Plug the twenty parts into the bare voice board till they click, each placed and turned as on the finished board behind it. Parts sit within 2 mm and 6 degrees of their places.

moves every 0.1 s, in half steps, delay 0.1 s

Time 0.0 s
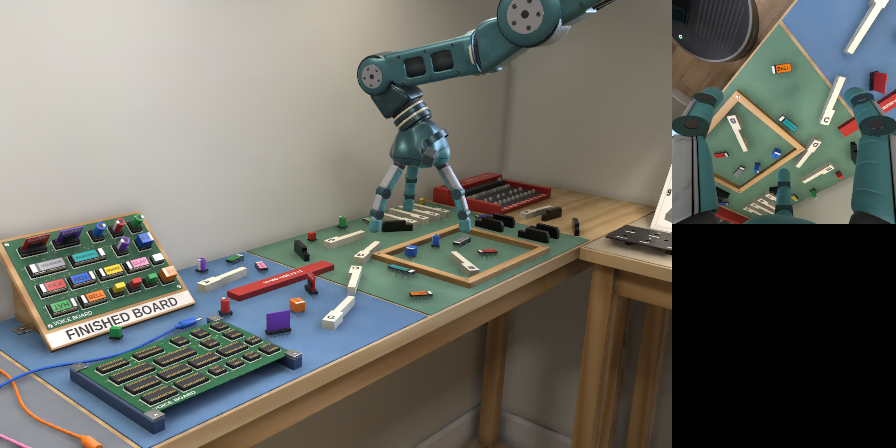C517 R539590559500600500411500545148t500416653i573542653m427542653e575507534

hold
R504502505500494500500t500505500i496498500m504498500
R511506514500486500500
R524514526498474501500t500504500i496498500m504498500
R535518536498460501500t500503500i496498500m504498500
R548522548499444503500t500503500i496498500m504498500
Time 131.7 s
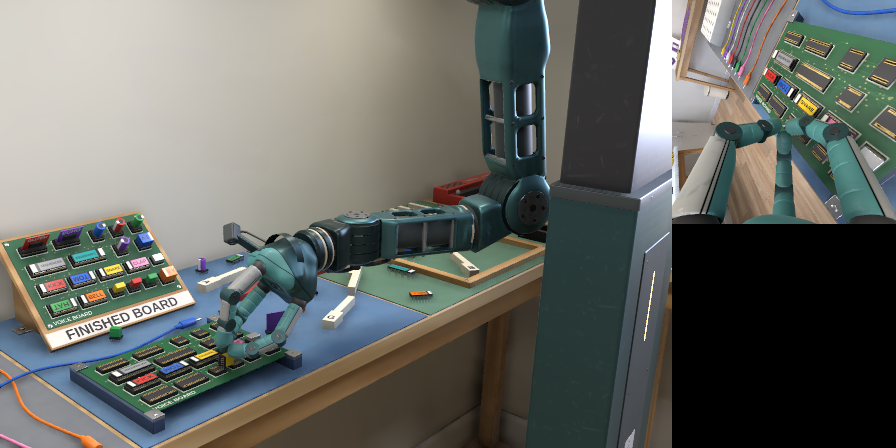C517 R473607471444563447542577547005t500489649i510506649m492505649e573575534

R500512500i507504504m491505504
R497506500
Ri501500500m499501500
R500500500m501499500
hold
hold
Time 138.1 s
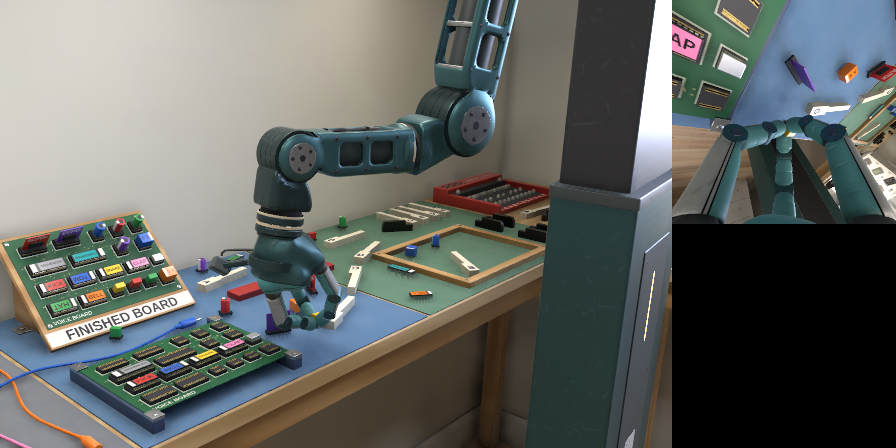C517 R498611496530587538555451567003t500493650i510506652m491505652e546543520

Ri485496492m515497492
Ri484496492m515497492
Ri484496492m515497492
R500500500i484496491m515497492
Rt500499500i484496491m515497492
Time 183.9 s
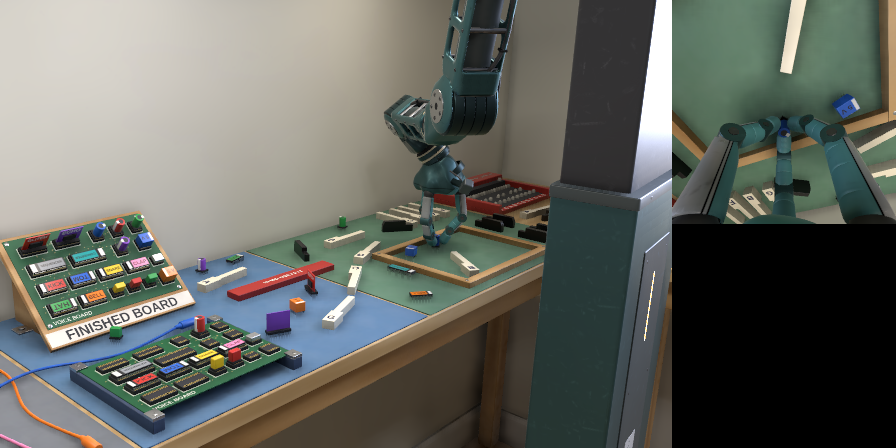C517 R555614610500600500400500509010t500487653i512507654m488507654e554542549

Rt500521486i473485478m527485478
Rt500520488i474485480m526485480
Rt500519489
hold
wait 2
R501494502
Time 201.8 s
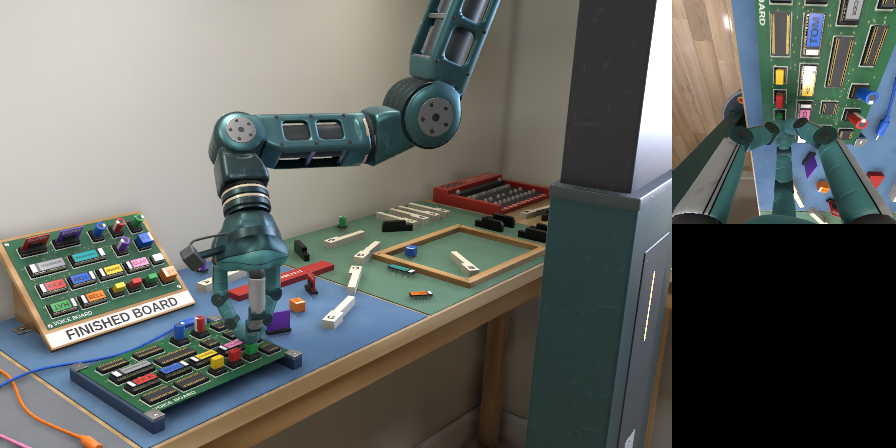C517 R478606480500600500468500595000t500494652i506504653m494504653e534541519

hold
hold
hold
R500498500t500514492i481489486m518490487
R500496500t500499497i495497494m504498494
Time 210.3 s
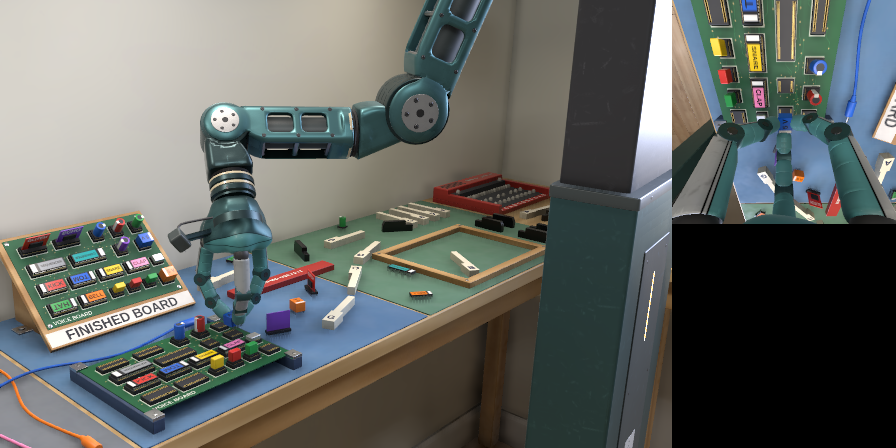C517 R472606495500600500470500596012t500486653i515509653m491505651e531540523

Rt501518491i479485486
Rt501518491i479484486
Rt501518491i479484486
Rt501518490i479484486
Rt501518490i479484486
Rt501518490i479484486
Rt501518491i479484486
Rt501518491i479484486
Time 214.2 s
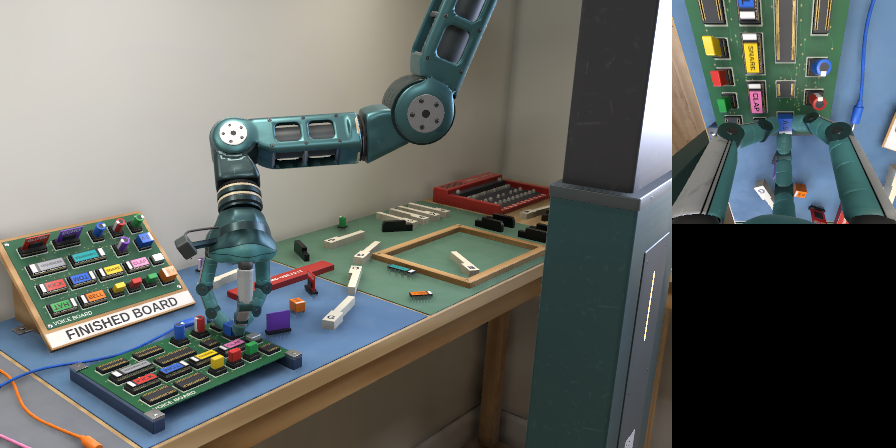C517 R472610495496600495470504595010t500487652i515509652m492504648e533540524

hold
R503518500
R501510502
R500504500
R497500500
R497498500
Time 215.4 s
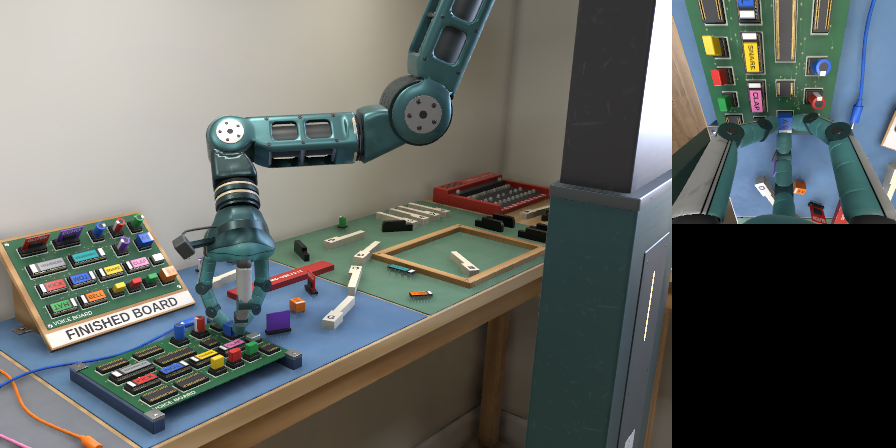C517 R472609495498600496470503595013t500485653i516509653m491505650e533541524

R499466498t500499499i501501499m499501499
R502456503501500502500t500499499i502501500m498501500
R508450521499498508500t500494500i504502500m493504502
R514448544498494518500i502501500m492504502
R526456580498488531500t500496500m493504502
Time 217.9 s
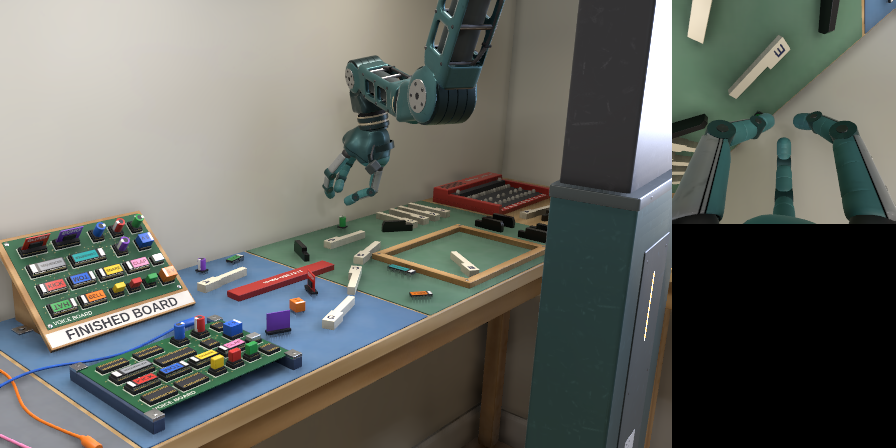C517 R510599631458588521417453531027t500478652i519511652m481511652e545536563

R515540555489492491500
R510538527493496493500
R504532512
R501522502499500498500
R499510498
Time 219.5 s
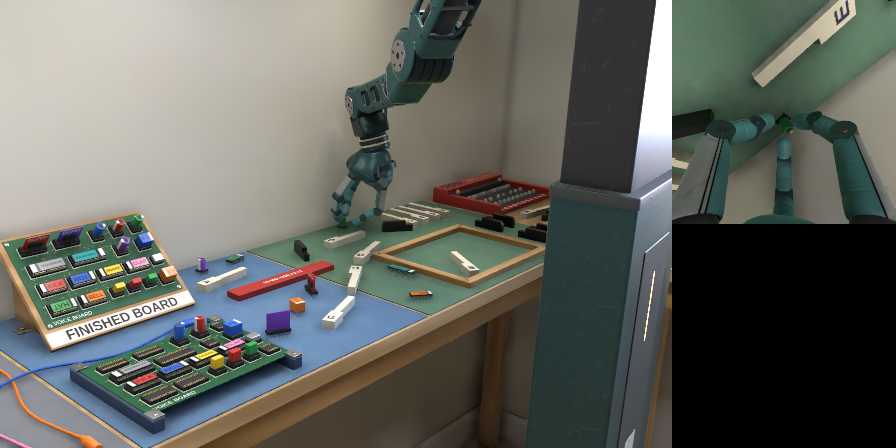C517 R512613638461591513413459529028t500478652i519511652m481511652e540525580

R500508500
R500504500
hold
hold
R500498500t500501500i499500500
Rt500504500i496498500m505497500
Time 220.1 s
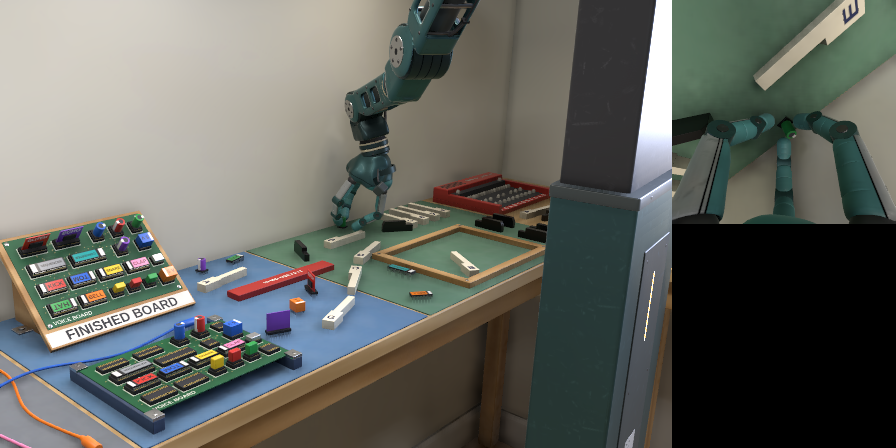C517 R512614638462591513413459529027t500478652i519511652m481511652e540524581

R500500500t500504500m508495500
Rt500504500i496498500m504498500
Rt500504500i496497500m504498500
Rt500504500i498499500m500500501
Rt500501500i498499499m502499499
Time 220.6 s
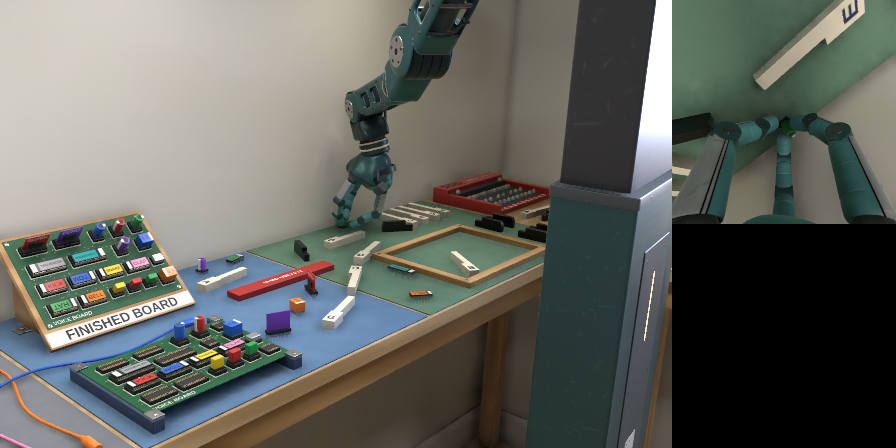C517 R512614638462591513413459529016t500485652i515508653m486508653e540524581

Rt500503498i494496496m507496496
Rt500506496i489494493m511493493
Rt500508495i487492492m513492492
Rt500505497
Rt500502499
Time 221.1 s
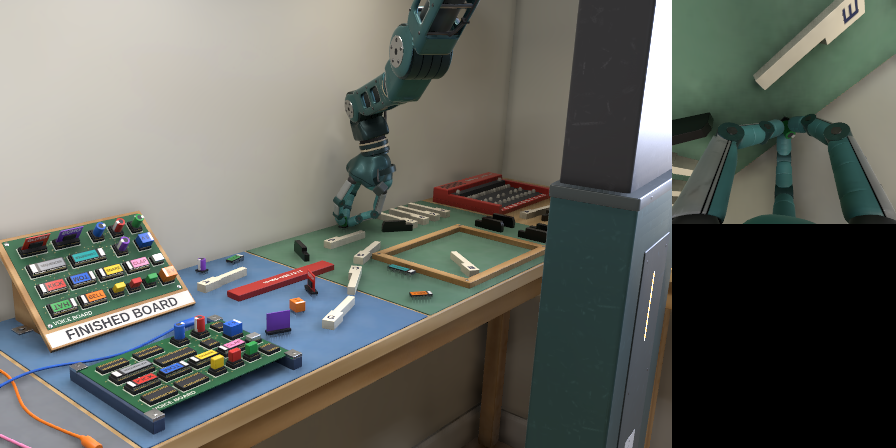C517 R512614638462591513413459529008t500492648i513507651m488507651e540524581

hold
R500496500
R500490500
R500474500
R502460499
R507458493
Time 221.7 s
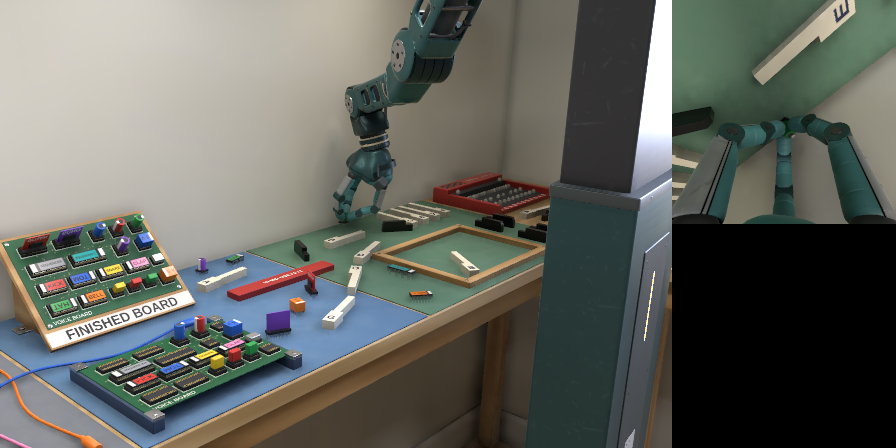C517 R512609638462591513413459529008t500492648i513507651m488507651e541527578

R518462484
R548472460
R578480437500502500500
R593498423
R586514428
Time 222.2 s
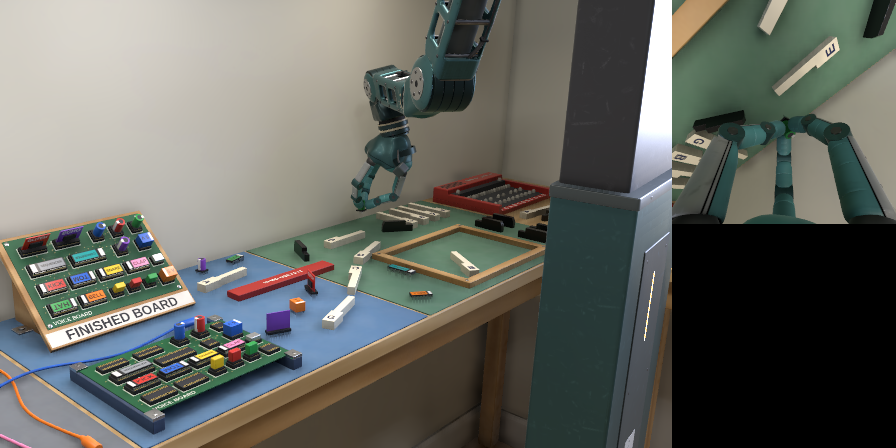C517 R524602629462591514414460530008t500492648i513507651m488507651e548535566

R560532449
R530542476
R508546494
R500542500
R498526501
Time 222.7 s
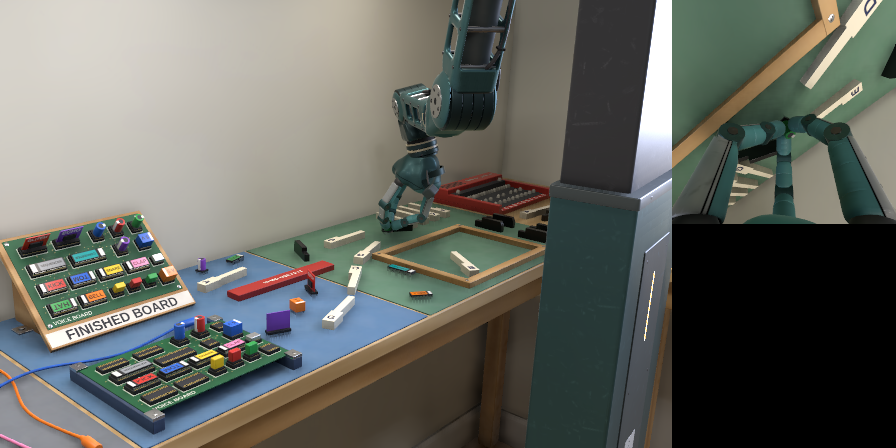C517 R534612620462591513414459530008t500492648i513507651m488507651e554541554

R500510500
R502502499
hold
hold
hold
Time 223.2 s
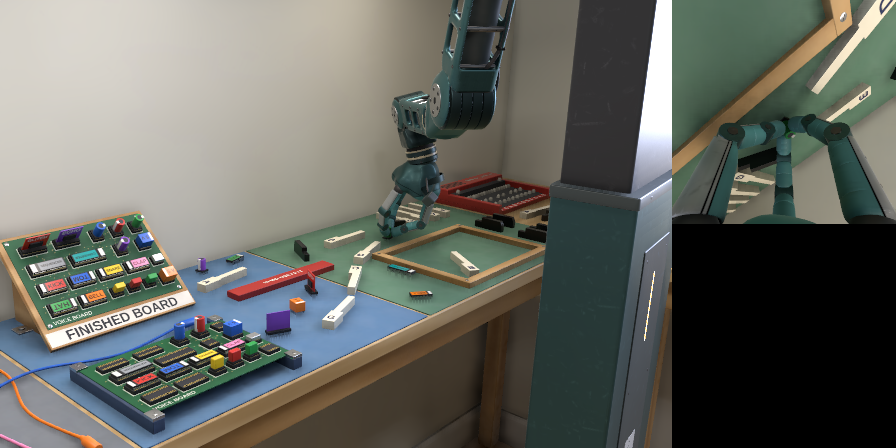C517 R534614620462591513414459530008t500492648i513507651m488507651e554541554

Rt500499500i489494494m511494494
R500502500t500494502i496498497m504497497
Rt500487504i504502500m496502500
Rt500486504i507504501m493504501
Ri507504502m492504502
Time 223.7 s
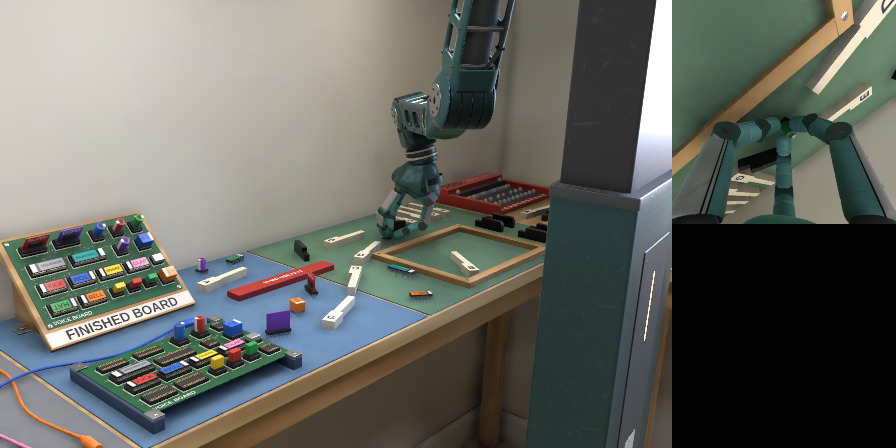C517 R534614620462591513414459530017t500483651i515509651m486508651e554541555

Rm495503501
Ri502501500m498501500
Rt500499501
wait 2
R500496500t500493501i503502500m496502500
R500488500
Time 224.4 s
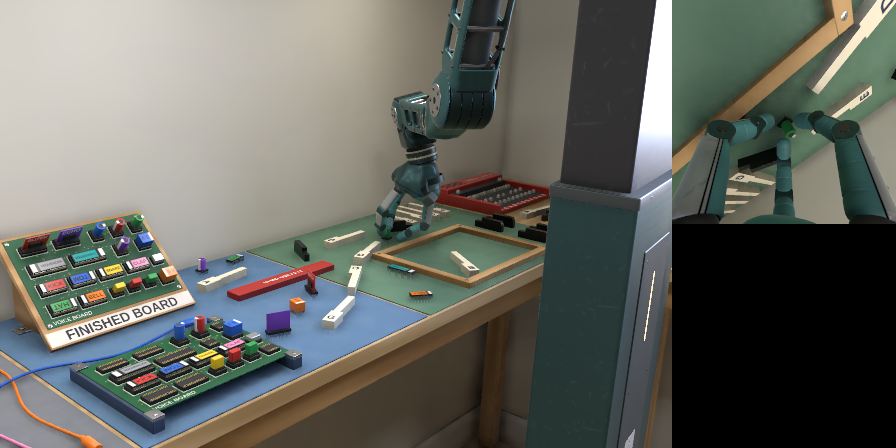C517 R534614620462591513414460530032t500476653i521512652m479512652e554541555

R500480500t500493500
R500476500500498500500t500499499
R498480501501486494500
R496490501501472484500t500502500
R491494504502454476500
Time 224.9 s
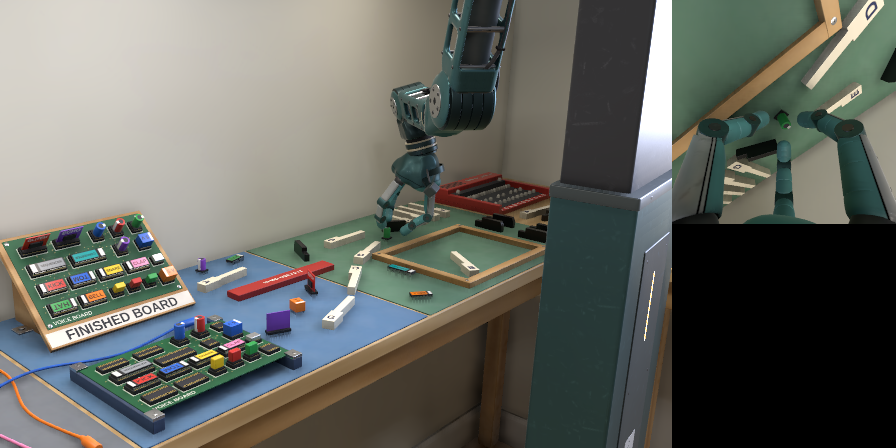C517 R534609620465593510409464521039t500472652i523513652m476514652e553541554

R491494504503442470500
R491492504504434468500
R491494504503434466500
R491494501502438469500
R491494501503446473500
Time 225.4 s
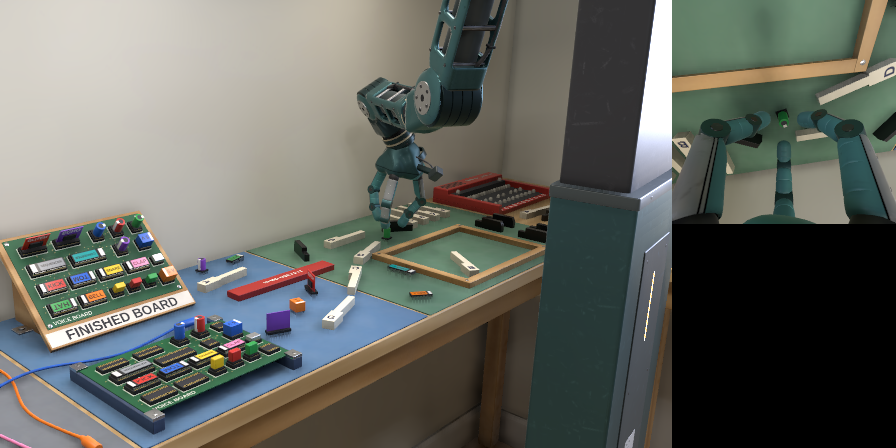C517 R533608621490599500406490468038t500472653i523514652m476514652e548540556

R494496499503462480500
R497500500502478489500
R500500500501490494500
R500500500
hold
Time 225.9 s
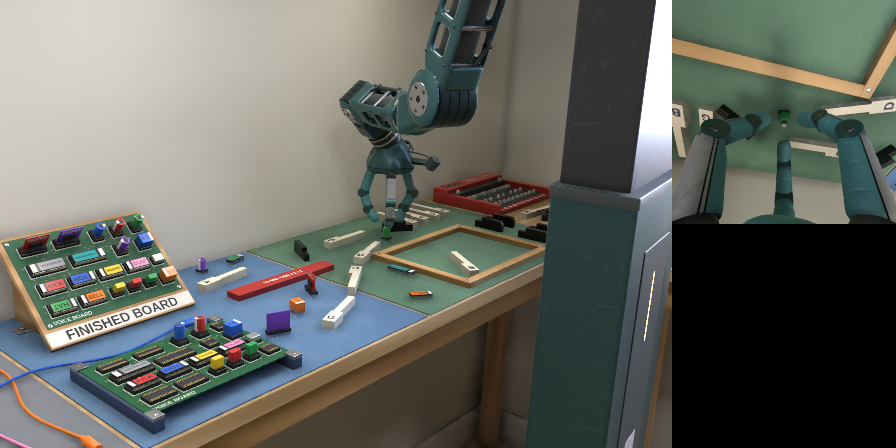C517 R532607621500600500414500450038t500472653i523514652m476514652e546540554

hold
R500514500t500505500i496498500m504498500
R500528500500498500500
R500532500t500505500i496498500m504498500
R502526499t500505500i496498500m504498500
R502514499t500505500i496498500m504498500
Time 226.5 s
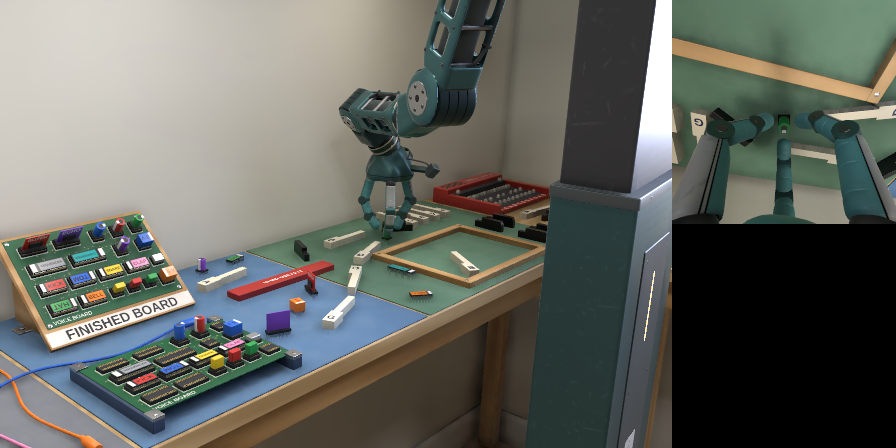C517 R532613621500600500414500449029t500478653i520511652m480512652e546539555

Rt500505500i496498500m504498500
R500500500t500505500i496498500m504497500
Rt500505500i496498500m504497500
Rt500505500i496498500m504497500
Rt500505500i496498500m505497500
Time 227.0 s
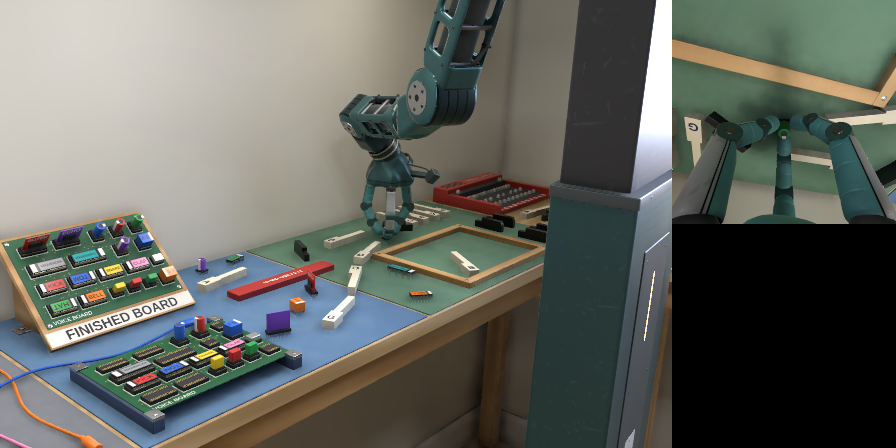C517 R532614621500600500414500449014t500486653i514508652m486508653e546539555

Rt500505500i496498500m505497500
Rt500504498i495497497m506497497
Rt500512493i485491490m515491490
Rt500519488i476486483m524486482
Rt500520487i475485481m526485480
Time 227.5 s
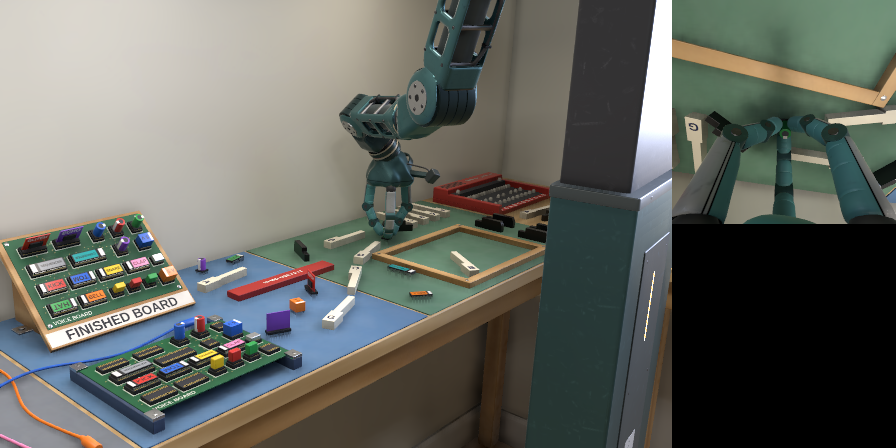C517 R532614621500600500414500449009t500489652i512507652m488507653e546539555

R500494500i475486482
R500488500m525486481
R500472500
R499456498501500502500
R492444486514506505500
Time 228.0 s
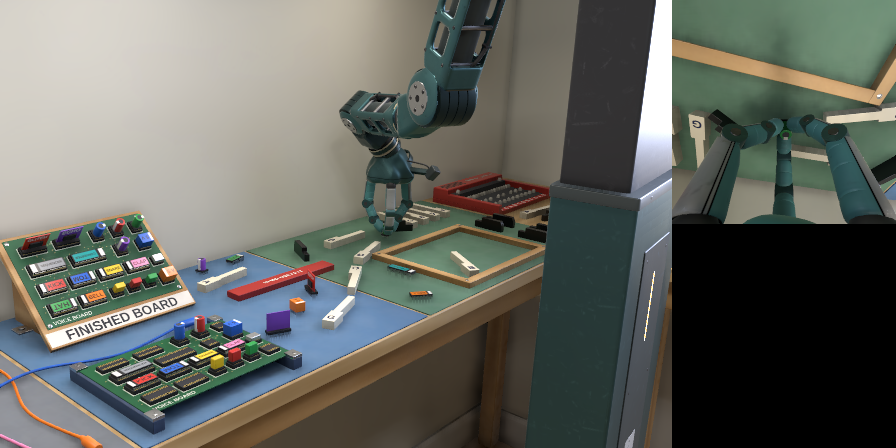C517 R532610621500600500414500449007t500490651i511507652m489506652e547540554

R483442466527514510500
R468446432540522521500
R454452405545530532500
R446468388540536542500
R441482385531538549500
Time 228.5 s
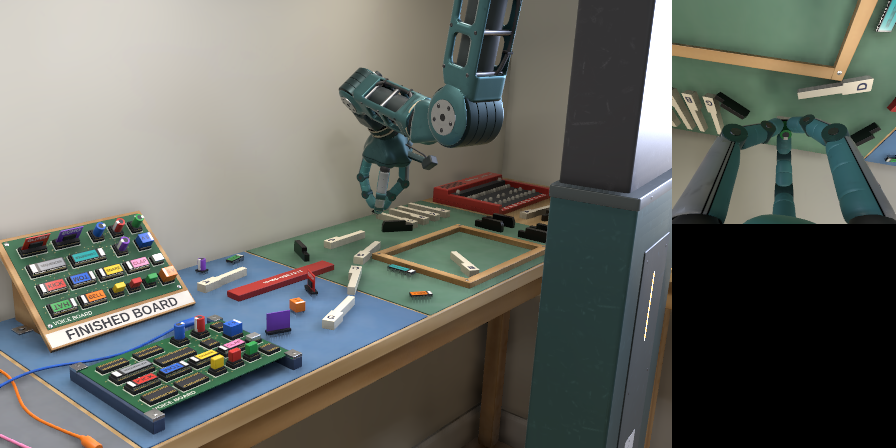C517 R524596607486594530406497465007t500490651i511507652m489506652e559545529

R441494385513538555500
R440498386494538556500
R438496387476538552500
R436494388462536547500
R436494388453534541500
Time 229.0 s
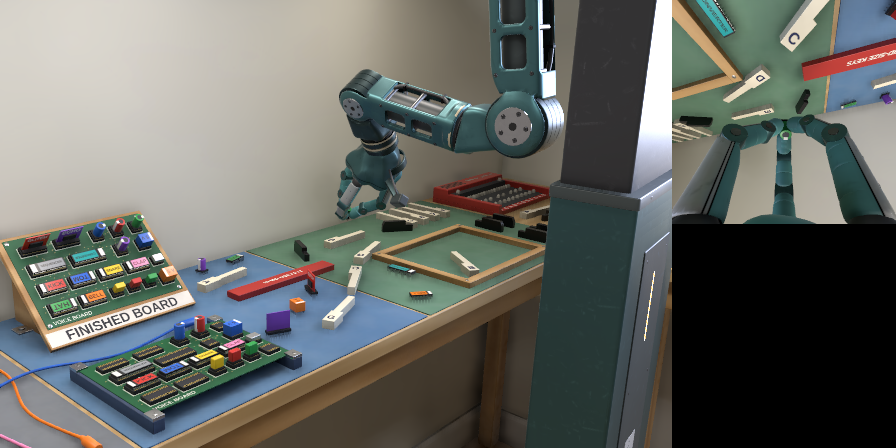C517 R508593578460582540410456499007t500490651i511507652m489506652e573543521

R438498387447536536500
R438500387443536531500
R436502388440536526500
R436504388438536520500
R435506386439536512500
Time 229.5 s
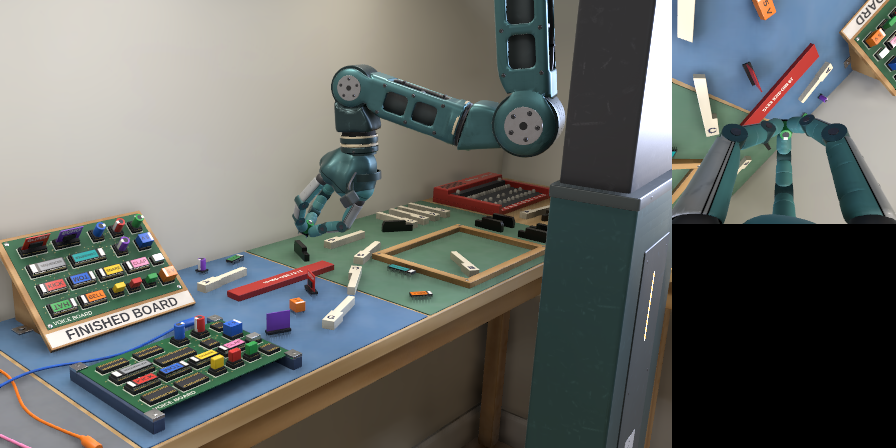C517 R492593549446582518433445549007t500490651i511507652m489506652e572544524

R434508385443536497500
R432510386448536479500
R431508387456538463500
R430506386468538452500
R433512390482536444500t500518489i475486482m526487481
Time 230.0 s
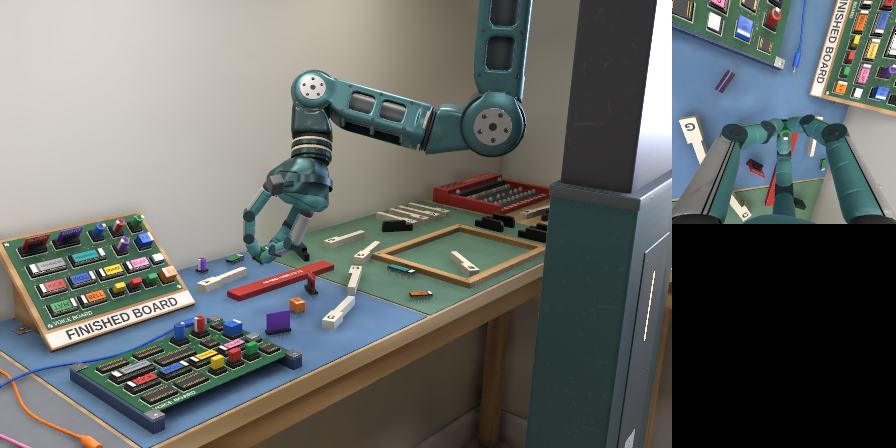C517 R476595520461592498452481586007t500490651i511507652m489506652e551544529

R439520399493530443500
R456526426500522453500i475486482m526487481
R473530453504516468500i475486482m526487481
R490536480503508483500i475486482m526487481
R498538494i475486482m526487481
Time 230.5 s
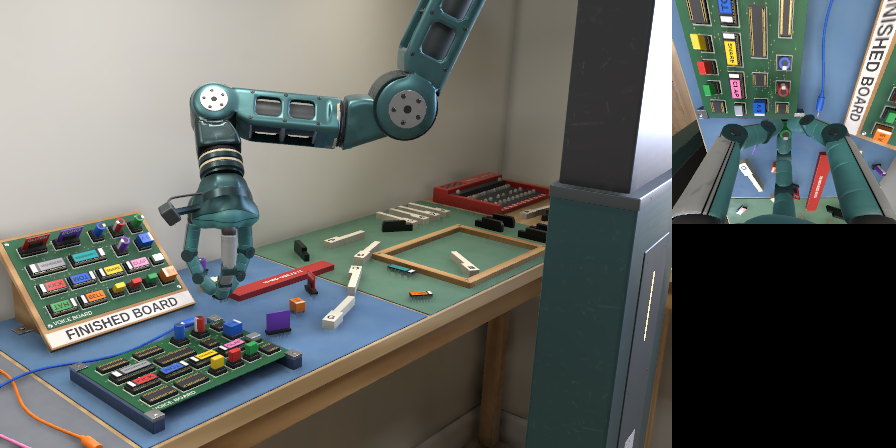C517 R466601501498600500467499594007t500490651i511507652m489506652e527538525

R501526502i475486482m526487481
R500512500i475486482m526487481
Ri475486482m526487481
Ri475486482m526487481
Ri475486482m526487481
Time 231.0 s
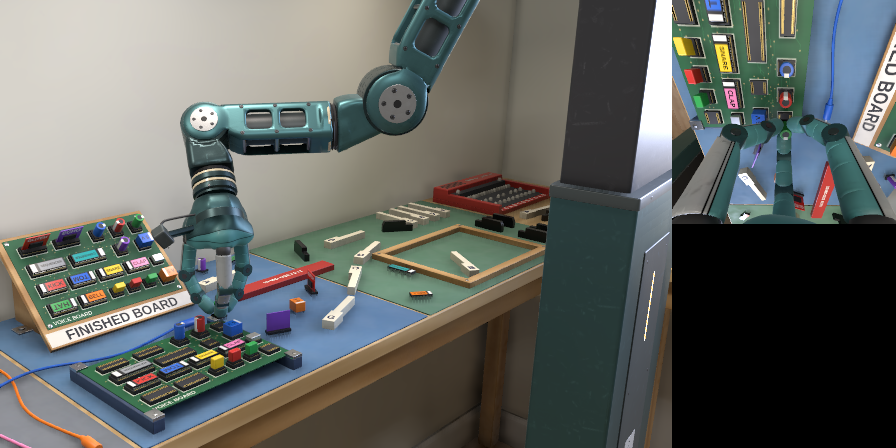C517 R465606501500600500468500595007t500490651i511507652m489506652e524537524

Ri475487482m526487481
Ri475487482m526487481
Ri475487482m526487481
Ri475487482m526487481
Ri475487482m526487481
Ri475487482m526487481
R499504498502498499500i475487482m526487481
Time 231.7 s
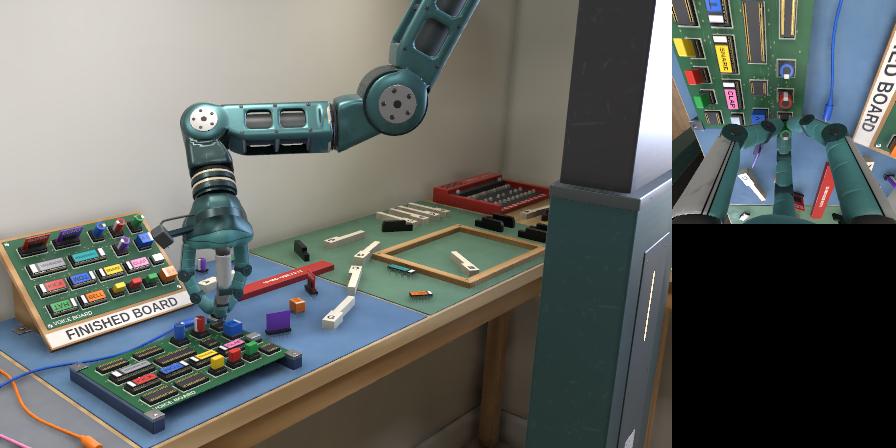C517 R465606500500600500468500595007t500490651i511507652m489506652e524537524

R500510497504498499500i475487482m526487481
R500512497503498500500i475487482m526487481
R503510500i475487482m526487481
R501506502i475487482m526487481
R501504502i475487482m527487481
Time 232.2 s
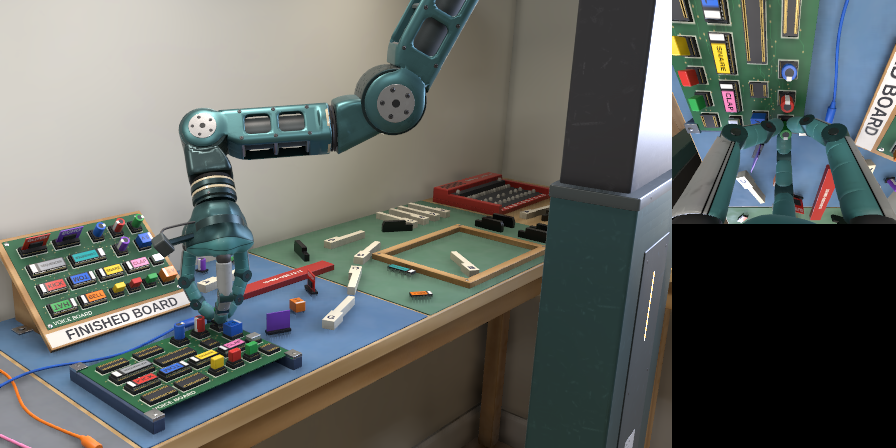C517 R465609500500600502467498594007t500490651i511507652m489506652e524537524

R498502501i475487482m527487481
Ri475487482m527487481
Ri475487482m527487481
R500500500i475487482m527487481
R500502500t500520487i472485478m530486477
R503510500t500522486i470484476m532484475
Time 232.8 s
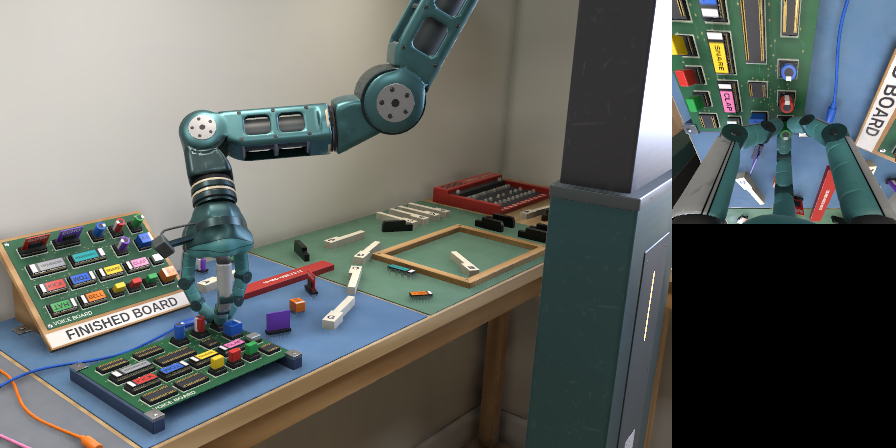C517 R465609500500600502467498594007t500490651i511507652m489506652e523537524

R506518501i469484476m532484474
R508526501i469484476m532484474
R510532503t500522486i469484476m532484474
R510534503t500523484m530483475
hold
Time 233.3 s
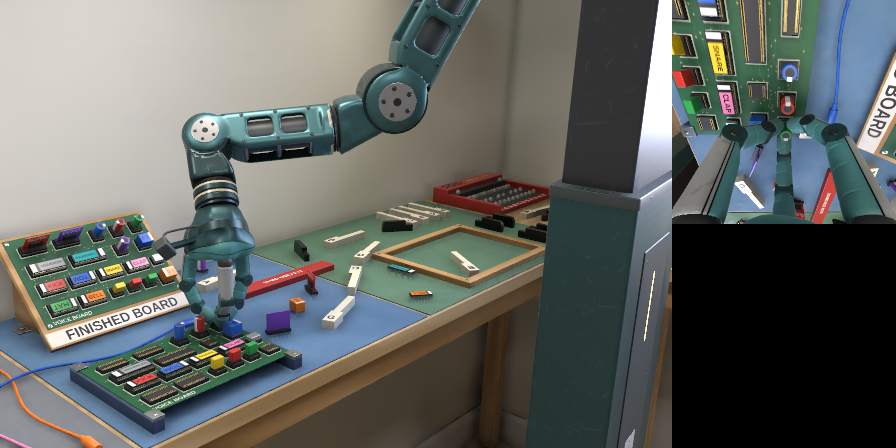C517 R466610500498600501467498594007t500491651i511506651m489506651e523537524

R504516502
R501498502
R500496500
R500496500
hold
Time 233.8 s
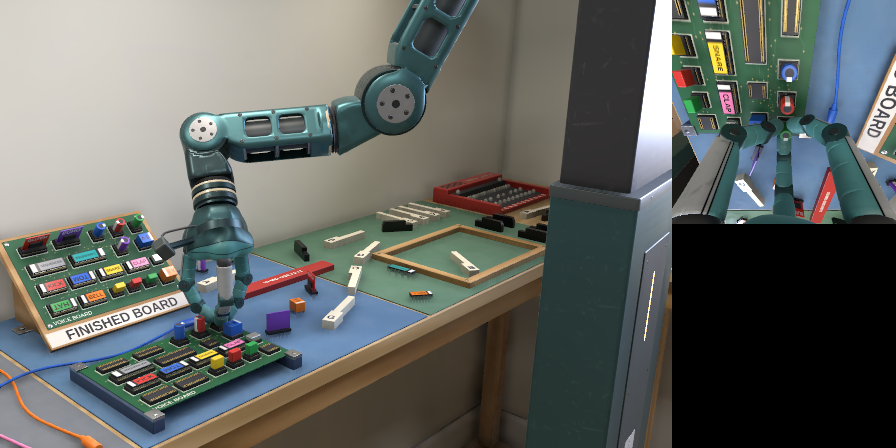C517 R465610500500600502467498594007t500491650i511506651m489506651e524537524

hold
R500494500t500512494i484490490m517490490
R500492500t500500499i499500500m501500500
R500486500t500499500i501500500m499500500
R500482500t500499499i501500499m499500499
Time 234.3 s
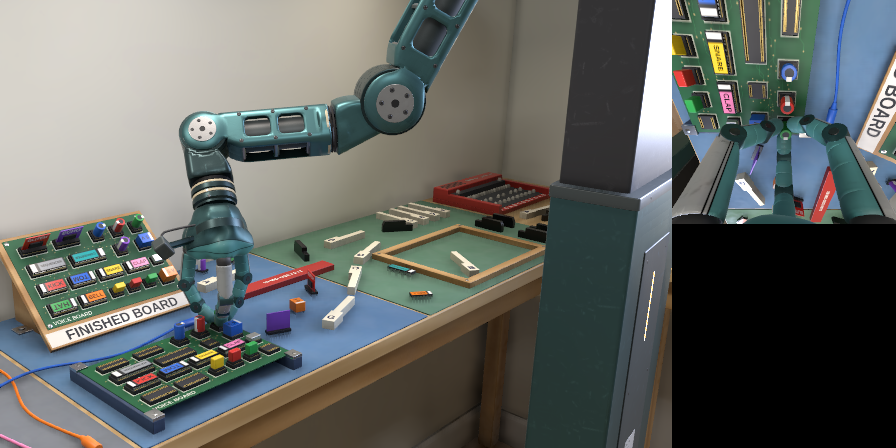C517 R465609500500600502467498594010t500489651i512507652m487507652e524537524

R501478502t500499499i501500499m500500499
R501480502m500500499
R500484500t500498500
R500490500t500497502i501501501
R500494500t500496502m499501501
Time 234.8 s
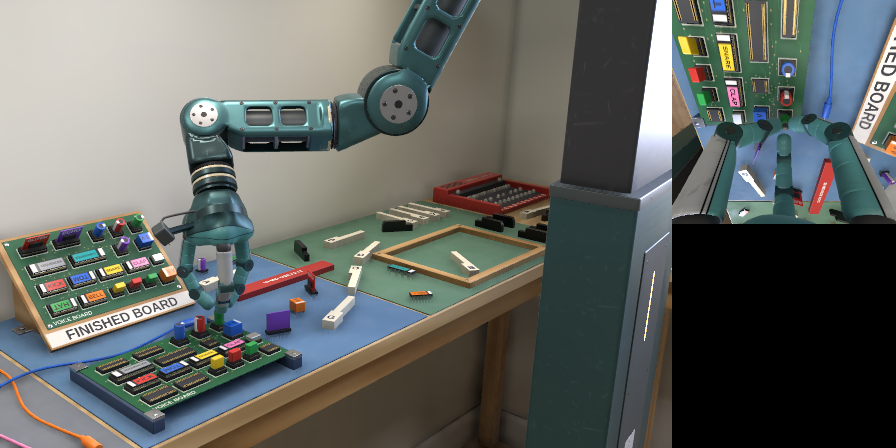C517 R465604500500600502467498594013t500487650i513508651m487508651e524537524

Ri501501501
hold
Rt500499500
Rt500497500i503502500m497502500
R501496502500502500500t500491500i508504500m492504500
R504490505500504500500t500489500i509505500m491505500
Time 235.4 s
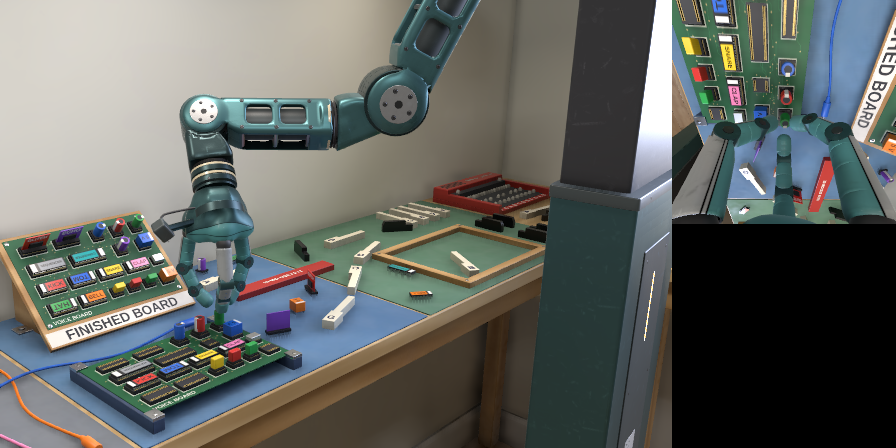C517 R465604500500600502467498594021t500482652i516509652m484509652e525537524

R513484515500512500500i507504500m493504500
R527480527500520500500
R544482547500536500500
R560488565498552501500
R569498576498564501500
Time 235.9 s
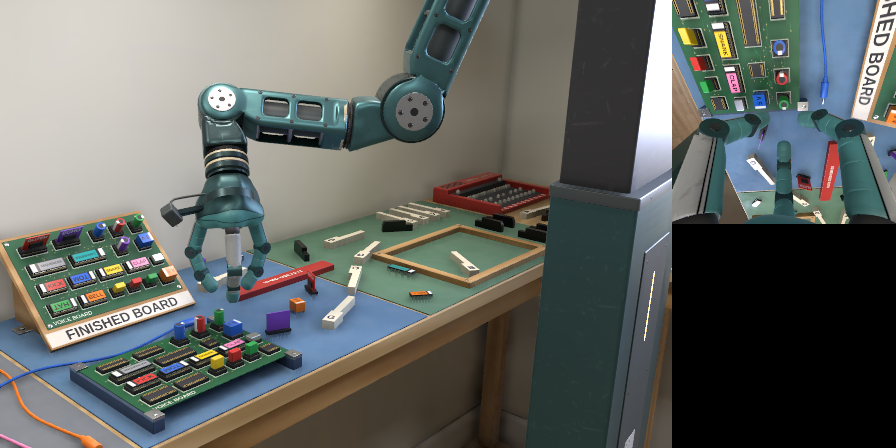C517 R470600506500600502481498598039t500472652i524514652m476514652e533541527

R572508576498568501500
R567520572500564500500
R560528565500554500500
R541532547500538500500
R524532527500524500500
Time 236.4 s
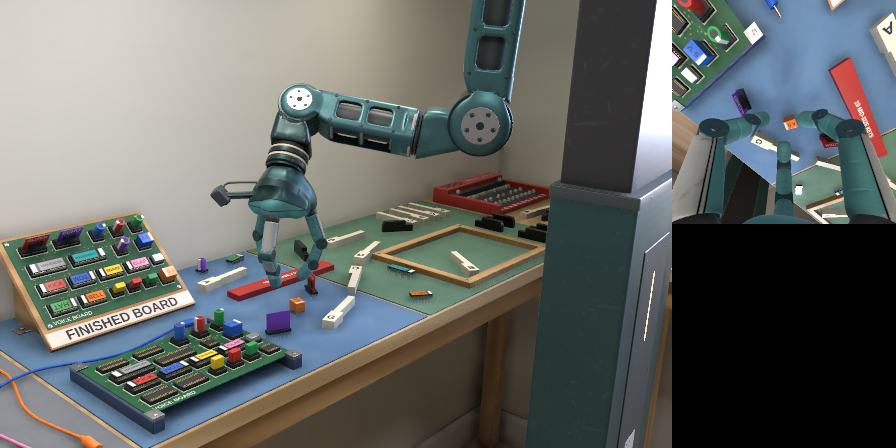C517 R489603526500600500539500592040t500472652i524514652m476514652e561545528

R510528510
R502526503503504500500
R498518501
R500508500
hold
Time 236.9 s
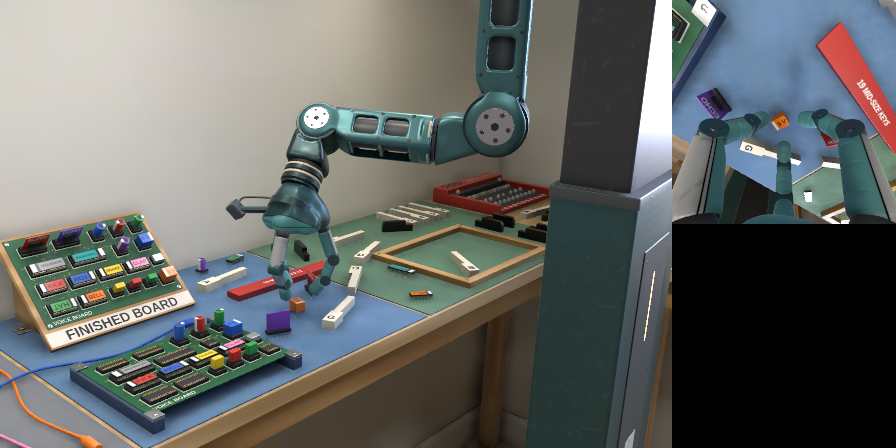C517 R491609528500600500546500589040t500472652i524514652m476514652e563545527

hold
R498510501500502500500t500505500i496497500m504497500
R496522501500504500500t500511500i491495500m509495500
R496526501t500511500i490494500m510494500
R498522501500502500500t500511500i490494500m510494500
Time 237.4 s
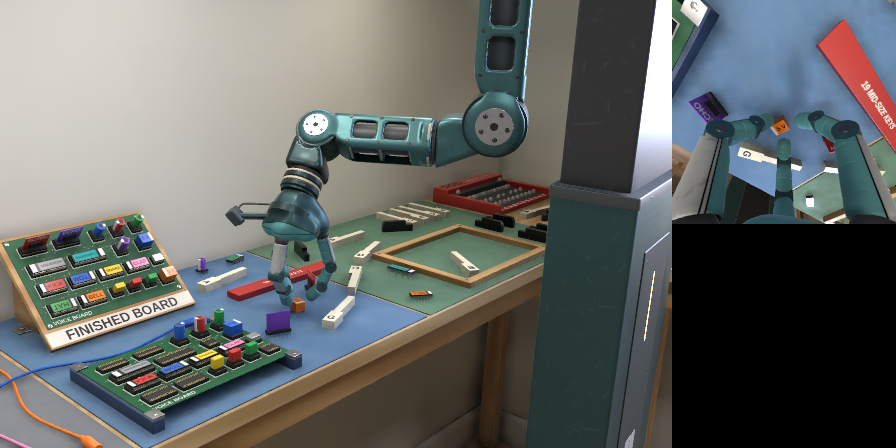C517 R490613528500600500548500588023t500481652i517510653m483510653e562545528

R500512500t500505498i494496497m506496497
Rt500511494i486492491m515491491
Rt500518489i480488485m524486483
Rt500519489i482490487m524486483
Rt500516491i488493492m521488486
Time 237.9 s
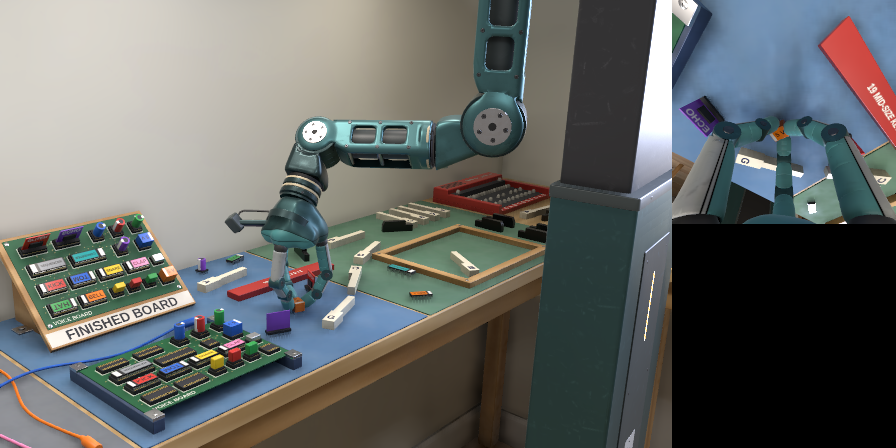C517 R490615528500600500548500588010t500485651i507504648m486508651e562545528

Rt500512494i493496496m517490490
hold
hold
R500496500
R500488500
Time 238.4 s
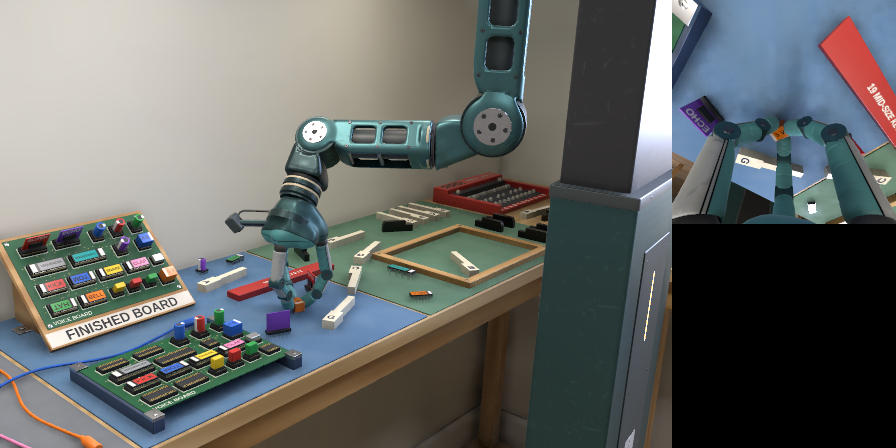C517 R490614528500600500548500588011t500484651i508504648m486508652e562545528

R500472500
R500458500500496503500
R500456497500480510500
R501460492502462520500m516489489
R501466484505440531500m516489489
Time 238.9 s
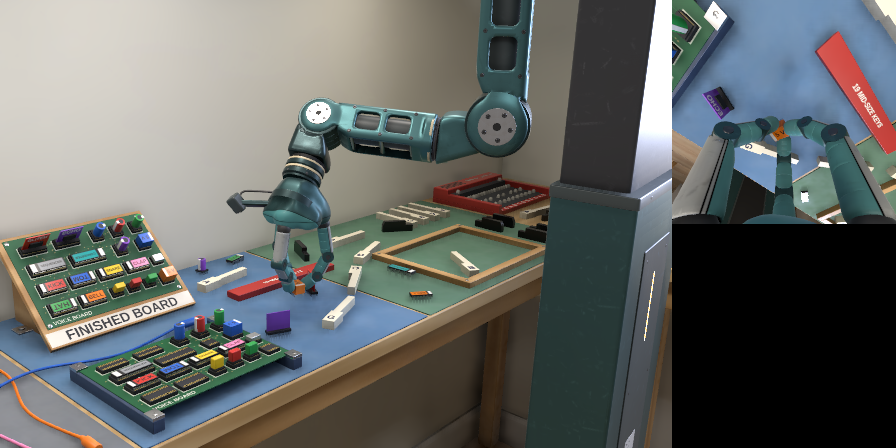C517 R490605528492600500536502593011t500484651i508504648m486508652e565545527

R501470477509424536500t500514493i491495495m517488489
R500476473514416537500t500516492i489493493m520487487
R501484470519414533500t500518490i487492491m522485485
R499490471522414531500t500519489i486492490m523485483
R497492472526414528500m523484483
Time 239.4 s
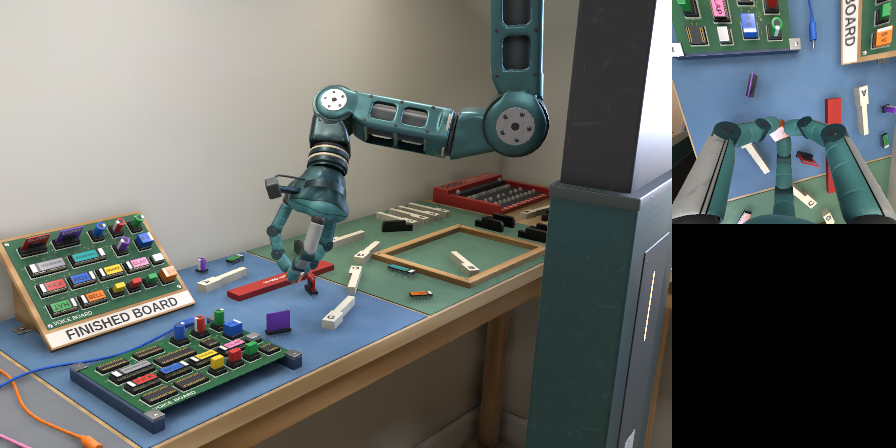C517 R490599521463593497465489593010t500485651i507504648m486508651e569544526

R497490472530414528500m523484483
R497488472533414525500m523484484
R498488474536416523500m523484484
R498488474540418521500m523484484
R497488472541418520500m523484483
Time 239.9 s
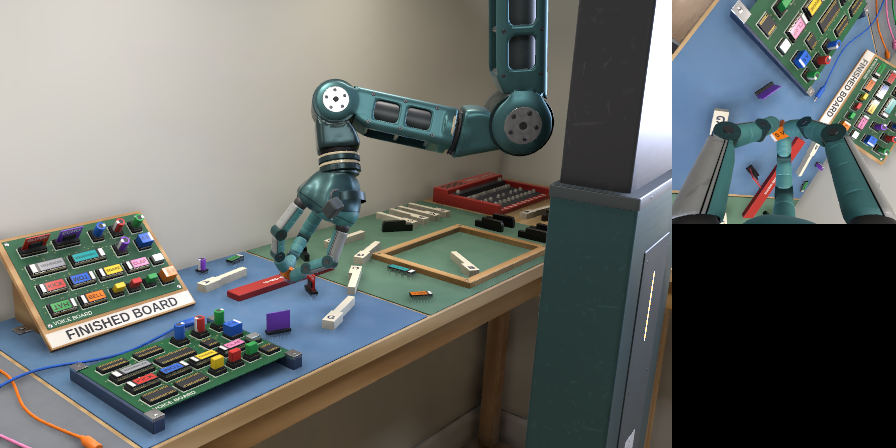C517 R489596514448585490419455537010t500485651i507504648m486508651e570544529

R496490474543418518500i487492491m523484483
R496494474545418517500m523484483
R497496475546418516500m523484483
R498498474548418515500m523483483
R496502474547420513500m522483483
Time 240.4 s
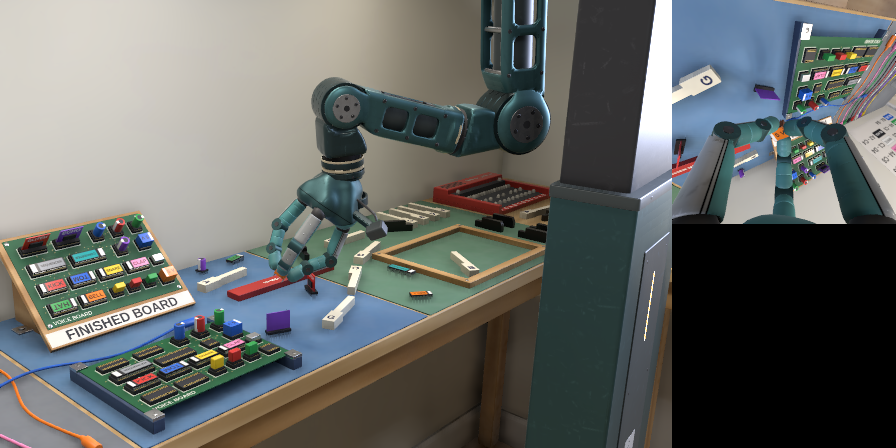C517 R488595507446582483429444456010t500485651i507504648m486508651e568544532

R496504474547420510500m522483483
R496506474549420509500t499518489m522483483
R496506474547418508500t499519489m522483483
R496506474545418504500t499518489m522483483
R496502474546416502500m522483483
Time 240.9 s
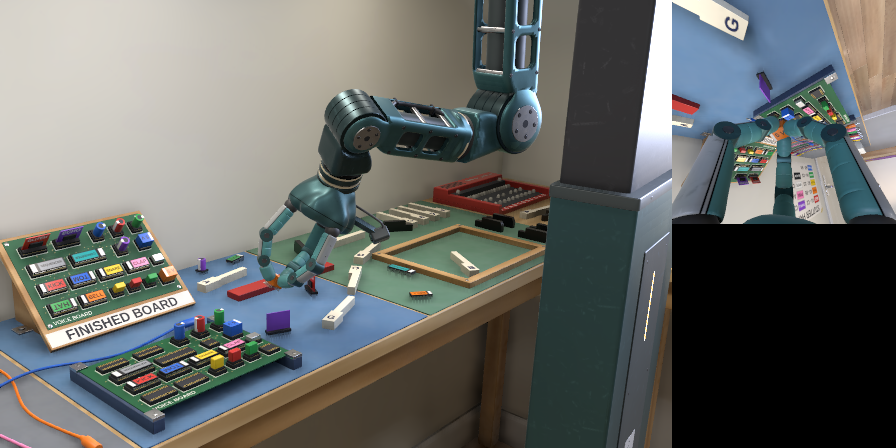C517 R487596500453586481487472405010t500485651i507504648m486508651e565544533

R496500471546416499500m522483483
R495500469544416496500t499518490m522483483
R495502469540416491500t499519490i487492492m522483483
R494506472538414487500t499519490m522482483
R493510470535414484500t499516491i490494494m519484486
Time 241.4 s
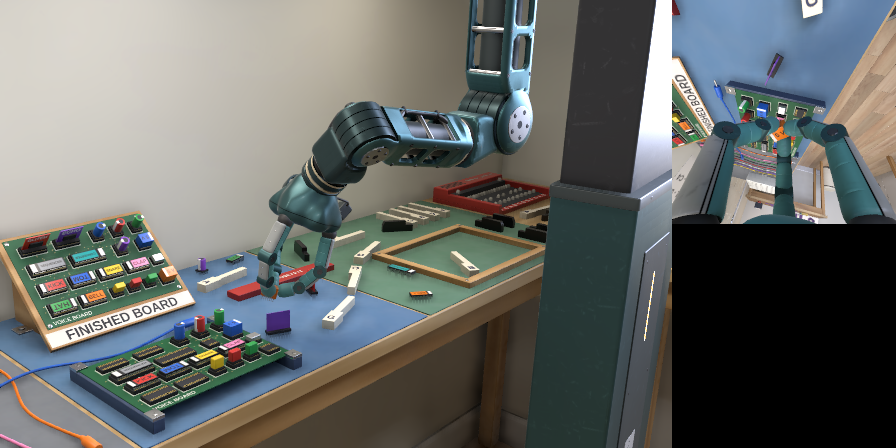C517 R486597492471595486558505418010t500485651i507504648m486508651e562545530

R495516469532416479500t499518490i489493492m521483484
R495520469530420476500t499517491i490494494m519484486
R494524475524430475500t499513493i495497497m515486489
R494524482516444478500t499513493m515486489
R499528491509466486500t499515492i492495495m518484487
